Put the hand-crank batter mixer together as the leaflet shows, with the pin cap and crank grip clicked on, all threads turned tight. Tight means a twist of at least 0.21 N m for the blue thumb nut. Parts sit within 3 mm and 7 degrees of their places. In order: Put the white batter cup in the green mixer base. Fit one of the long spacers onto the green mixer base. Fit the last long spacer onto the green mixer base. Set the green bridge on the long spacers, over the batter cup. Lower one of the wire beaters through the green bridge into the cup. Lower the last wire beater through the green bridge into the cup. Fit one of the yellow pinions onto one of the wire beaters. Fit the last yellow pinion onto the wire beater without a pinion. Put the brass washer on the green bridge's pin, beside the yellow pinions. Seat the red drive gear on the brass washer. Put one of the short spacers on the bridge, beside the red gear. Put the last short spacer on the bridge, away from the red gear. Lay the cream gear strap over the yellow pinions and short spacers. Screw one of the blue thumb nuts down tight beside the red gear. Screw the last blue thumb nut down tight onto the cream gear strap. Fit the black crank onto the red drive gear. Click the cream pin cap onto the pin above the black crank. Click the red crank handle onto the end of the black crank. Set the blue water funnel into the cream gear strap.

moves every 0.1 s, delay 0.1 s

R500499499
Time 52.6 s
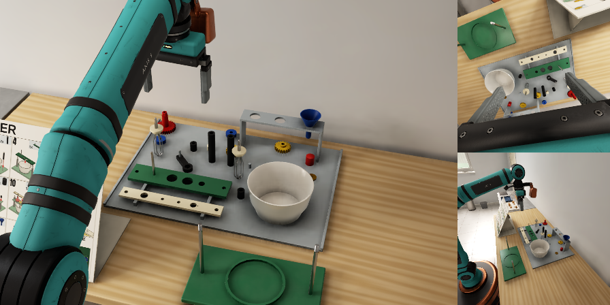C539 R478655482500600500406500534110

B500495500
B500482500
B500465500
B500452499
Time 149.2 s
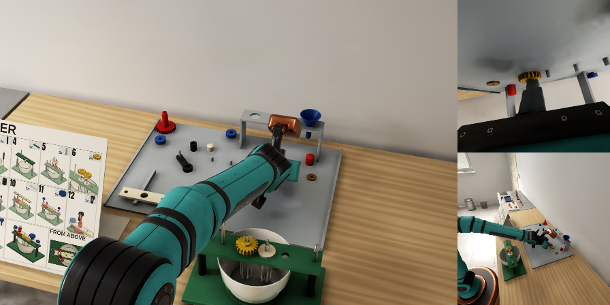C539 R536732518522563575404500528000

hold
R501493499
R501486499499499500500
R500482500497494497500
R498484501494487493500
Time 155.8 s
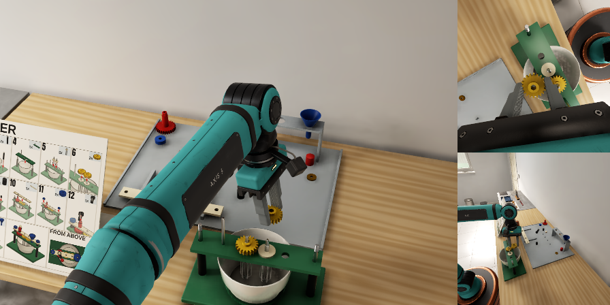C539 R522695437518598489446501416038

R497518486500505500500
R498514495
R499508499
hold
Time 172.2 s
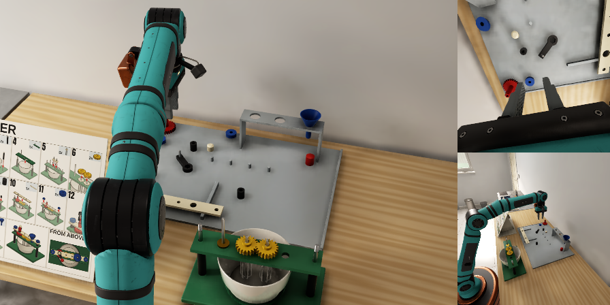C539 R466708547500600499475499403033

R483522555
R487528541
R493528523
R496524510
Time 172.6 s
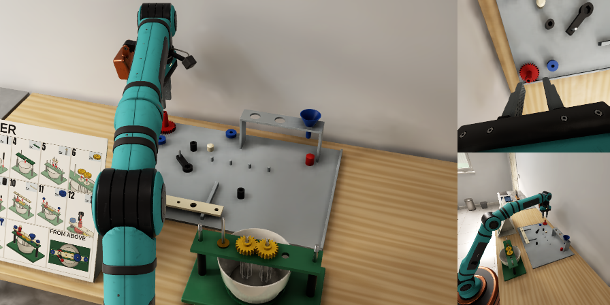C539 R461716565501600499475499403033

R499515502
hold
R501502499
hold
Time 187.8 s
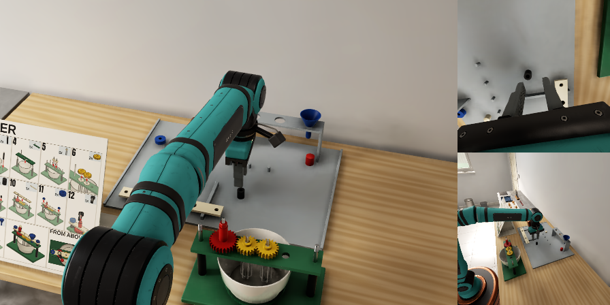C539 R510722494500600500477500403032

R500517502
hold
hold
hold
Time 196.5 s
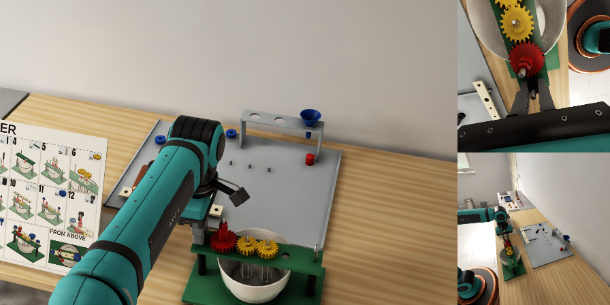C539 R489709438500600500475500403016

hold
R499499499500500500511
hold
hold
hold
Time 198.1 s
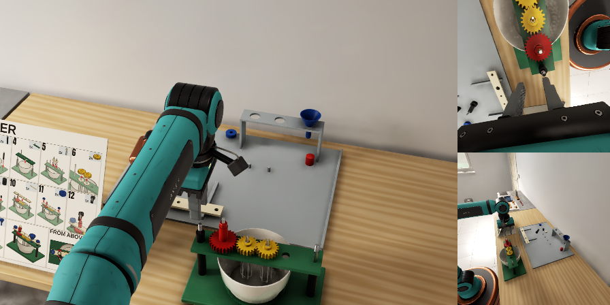C539 R488696447500600500475500403032

R493513569
R493514569
R493514569
R493514570
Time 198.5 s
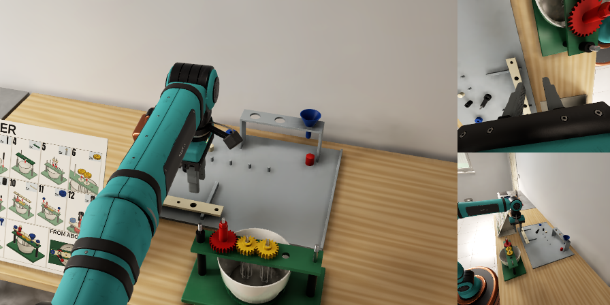C539 R486701472500600499475499403032

R493514570
R493514570
R493514570
R493514570
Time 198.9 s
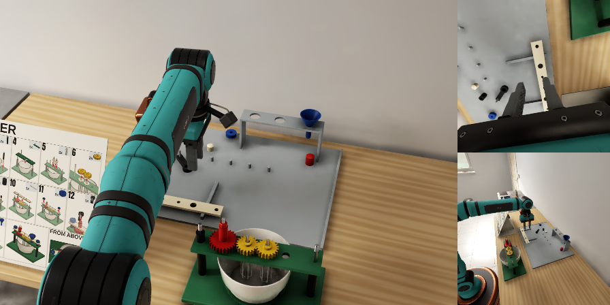C539 R484706496500600499475499403032

R493514569
R494514569
R494514569
R493514569
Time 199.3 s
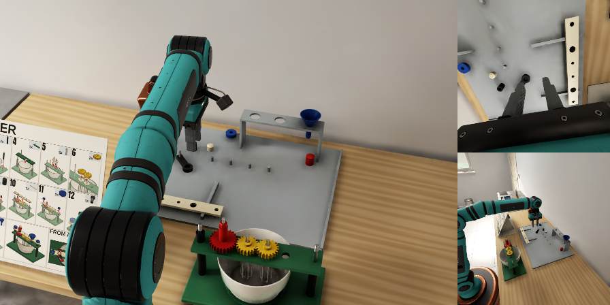C539 R483710515500600499475499403032

R493517568
R494522563
R496532547
R498540528
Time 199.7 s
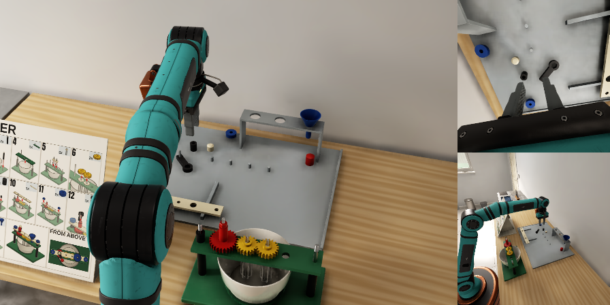C539 R480718540500600499475499403032

R499538511
R500529503
R500517500
hold
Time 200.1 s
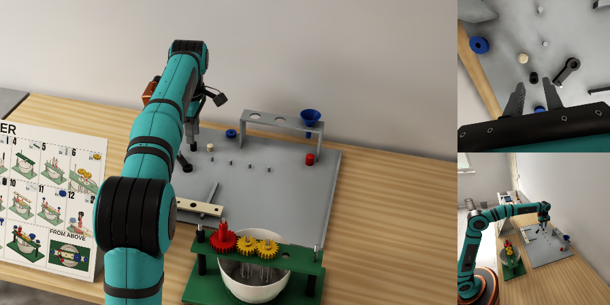C539 R480728543500600500475500403032

hold
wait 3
R502498499
hold
hold
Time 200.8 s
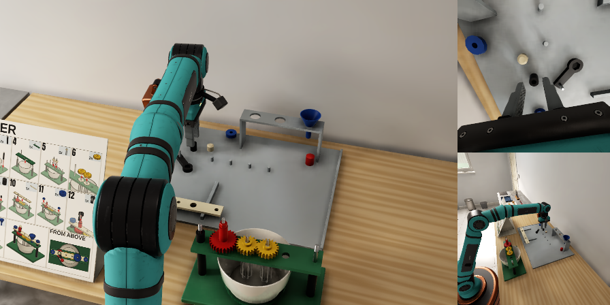C539 R480730543500600500475500403032

hold
hold
R501505498
R501511498
R501515498
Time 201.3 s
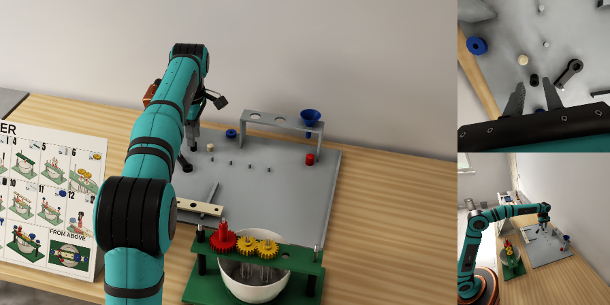C539 R480730543500600500475500403032

R500515498
R500510498
hold
hold
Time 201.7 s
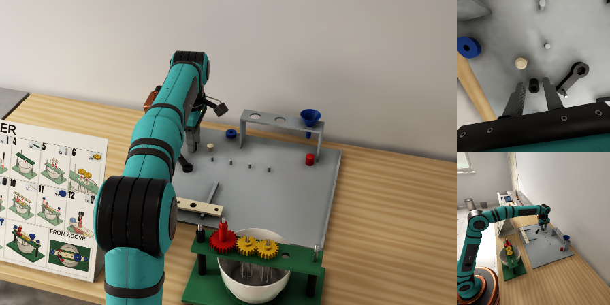C539 R480735542500600500475500403032

hold
R501499499500500501481
hold
hold
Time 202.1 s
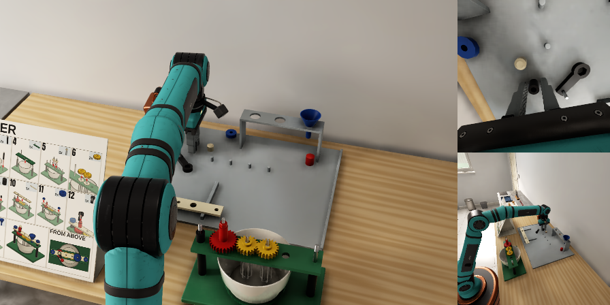C539 R480735542500600500475500403017

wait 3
R500490499
R501480498
R502463495
R506453489
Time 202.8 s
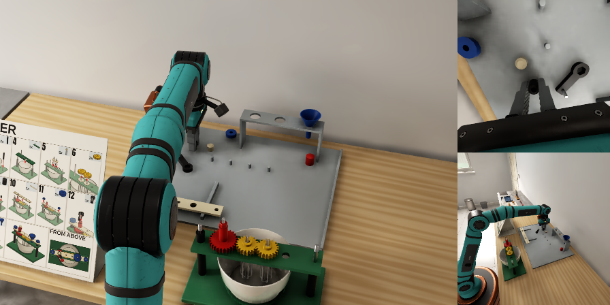C539 R480734542499600500475500403017

R515455472
R525466455
R533475440
R536480434
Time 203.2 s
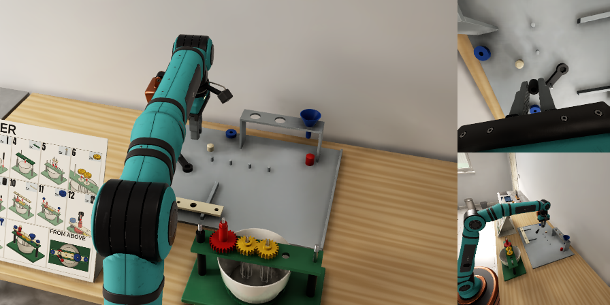C539 R485720533499600500475500403017

R536482433
R536483433
R537483433
R537483433
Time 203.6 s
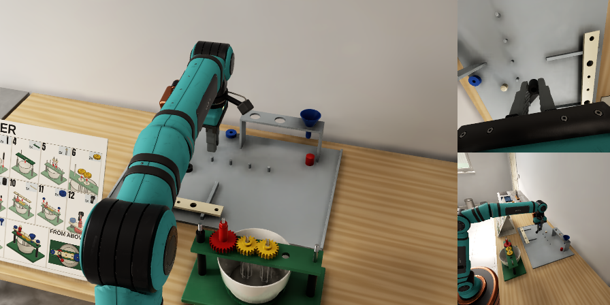C539 R497714512499600500475500403017

R537482433
R536482433
R536482433
R536483433
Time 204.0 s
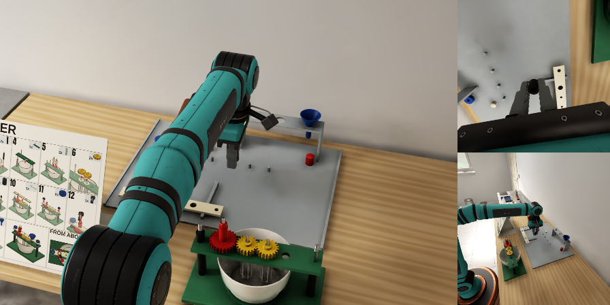C539 R507709493499600500475500403017

R536483433
R536483433
R535483433
R536482433
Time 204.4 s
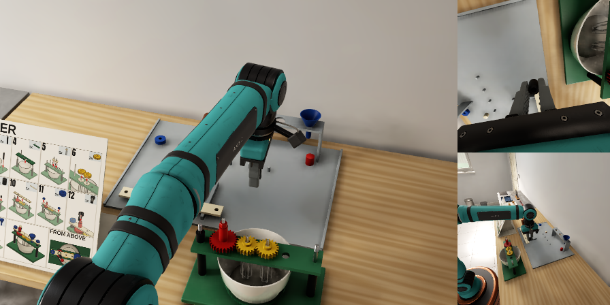C539 R520704469499600500475500403017

R536482433
R536482433
R536483434
R535483434
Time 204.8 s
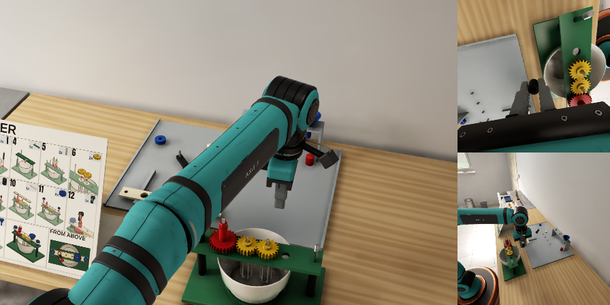C539 R531698448499600501475500403017

R533484438
R530488444
R521498461
R512508478
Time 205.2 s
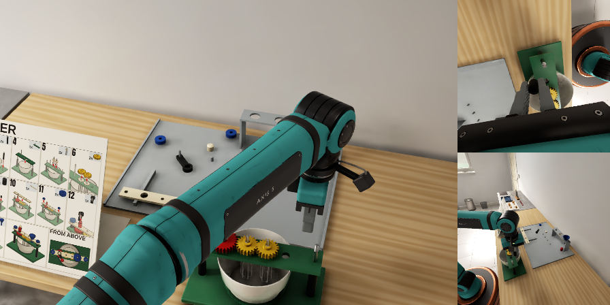C539 R542694428499600501475500403017

R504510492
R501507497
hold
hold
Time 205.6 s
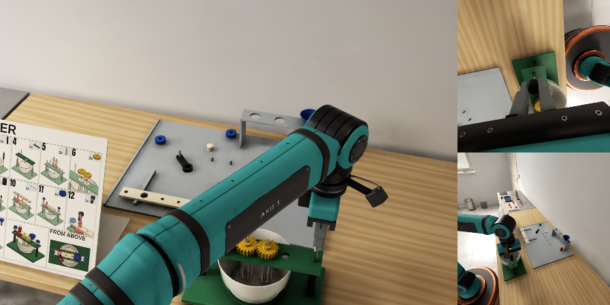C539 R544697425499600500475499403017

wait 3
R499499500
R498499500
hold
hold
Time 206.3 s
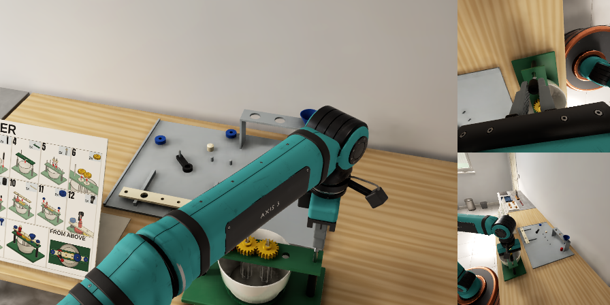C539 R544697425499600500475500403017

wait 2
R499500499
R499502499501500500500
R498504499
R499505499
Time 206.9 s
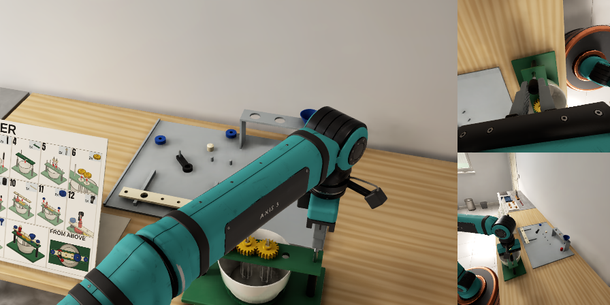C539 R544697425499600500475500403017

R499505499
R499505499
R499505499
R499505499
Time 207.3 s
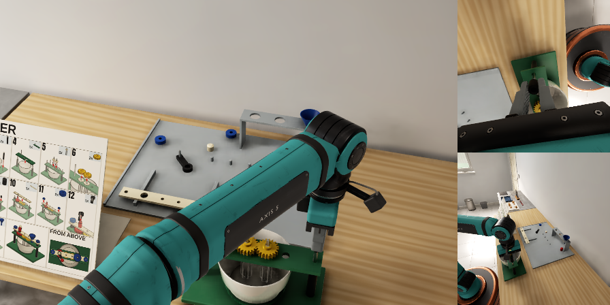C539 R543700424499600501475500403017

R499506499
R499506500
R499505500
R499505500
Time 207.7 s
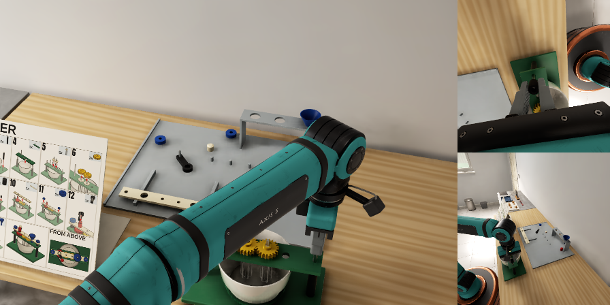C539 R543702425499600501475500403017

R499504499
hold
R499499499
hold
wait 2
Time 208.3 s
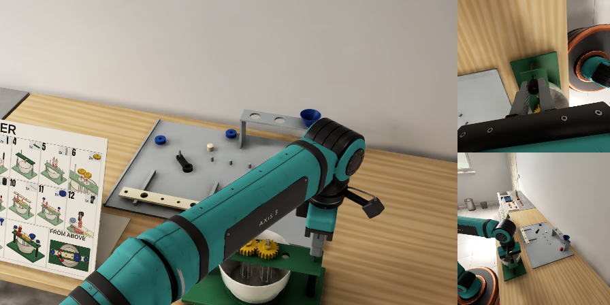C539 R543703425499600501475500403017

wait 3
R498500498
R499500498
R500500498
R502500499
R502499501
R500499502
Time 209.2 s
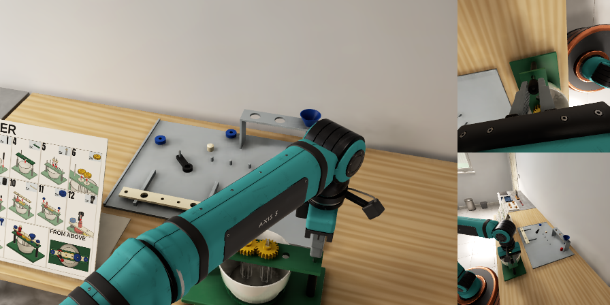C539 R543703424499600501475500403017

R499499502
R497499501
R497499500
R497499499
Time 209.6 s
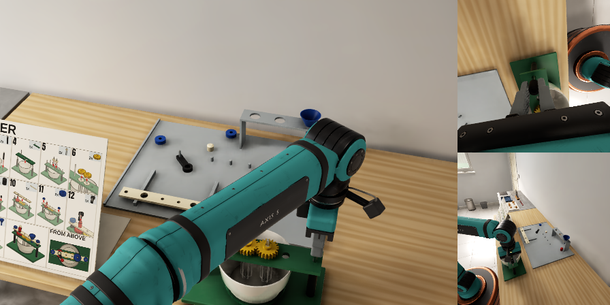C539 R544703425499600500475500403016

R497499498
R498499499
R499499499
R499499500
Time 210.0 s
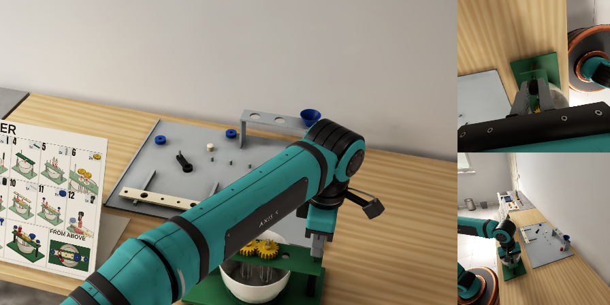C539 R543703424499600501475500403016

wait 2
R499505500
R499512500
R499518500500500500500
R499518499
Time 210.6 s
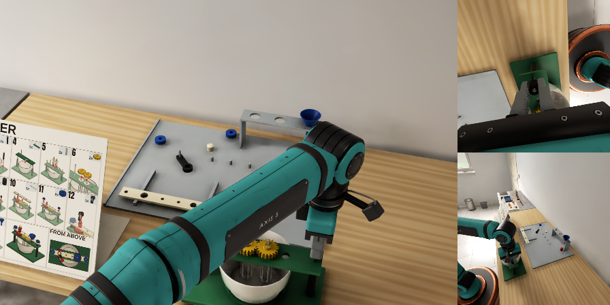C539 R543705424499600500475500403016

R499513499
hold
hold
hold
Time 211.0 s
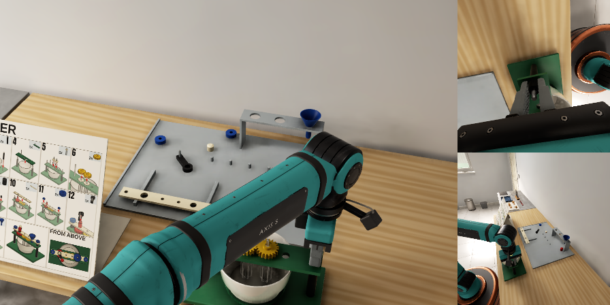C539 R543709424499600500475500403016

R499499500500500500511
hold
hold
hold
hold
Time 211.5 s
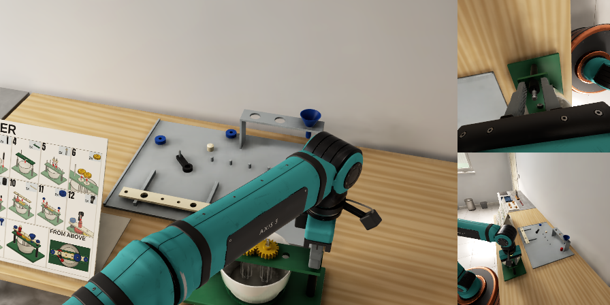C539 R543710425499600500475500403027

hold
R499491499500500499517
R499482499
R498467500
R494458503500500500500
R481464515
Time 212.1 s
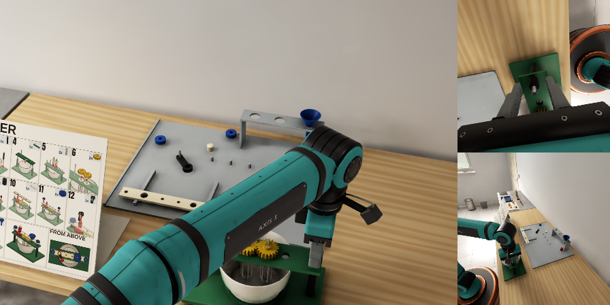C539 R543705425500600500475500403044

R466477528
R453494539
R447503543500501500500
R445509544
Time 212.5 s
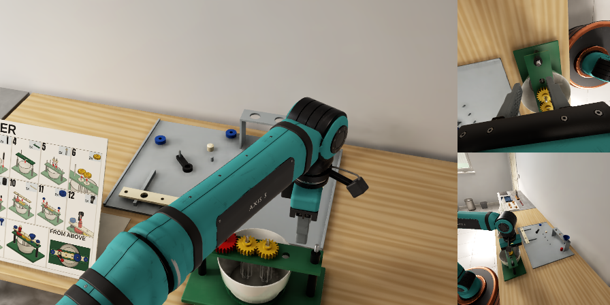C539 R535696432500600500475500403044

R445511545
R445511545
R445511546
R445511545
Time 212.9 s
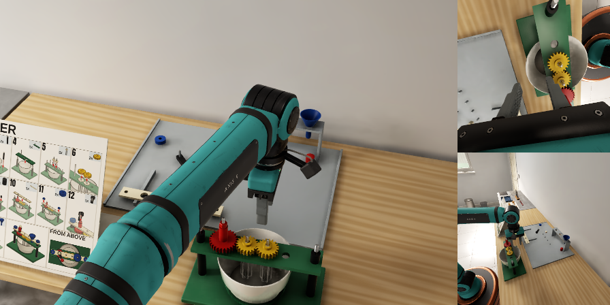C539 R518699447500600500474500403044

R445512545501501500500
R445512545
R445512546
R445511546500501501500
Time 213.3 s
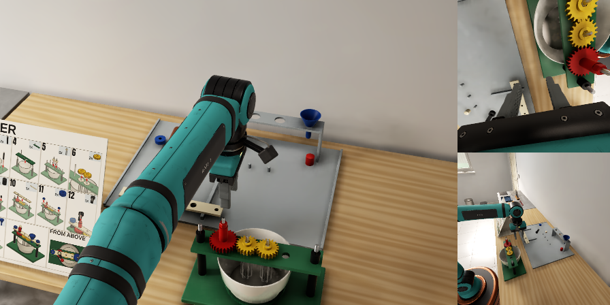C539 R501703461501600500474500404044

R445512546
R445512545
R447515544
R453525538
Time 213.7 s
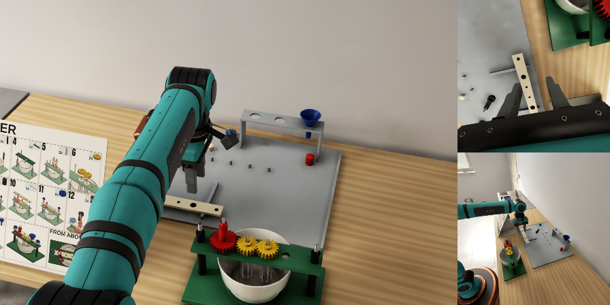C539 R481708478501600499473499404044

R462538532501501500500
R476548520
R487551510
R496543502
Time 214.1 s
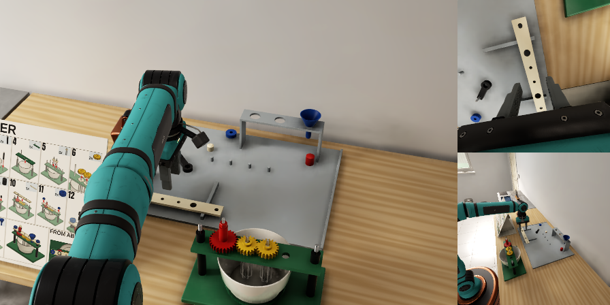C539 R470717488501600499472500404044

R499532499
R500518499
hold
hold
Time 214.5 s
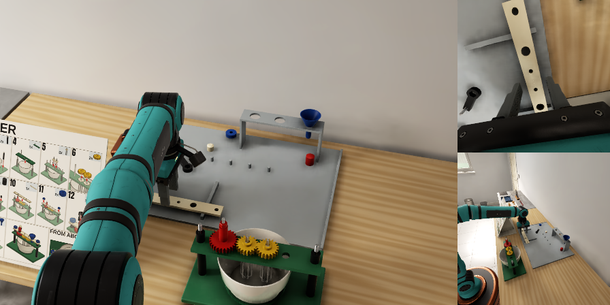C539 R469730489501600500472500404044

R501499499
hold
hold
hold
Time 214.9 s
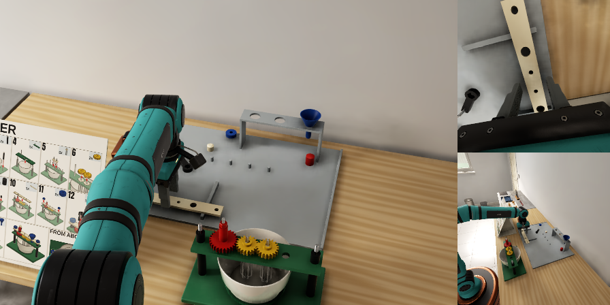C539 R469730489501600500472500404044

hold
R501498499
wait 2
R501503499
R501507499
R501511499
R500510499
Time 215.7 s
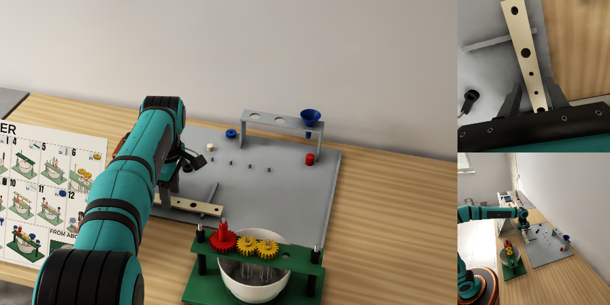C539 R469732489501600500472500404044

R500507498
hold
hold
hold
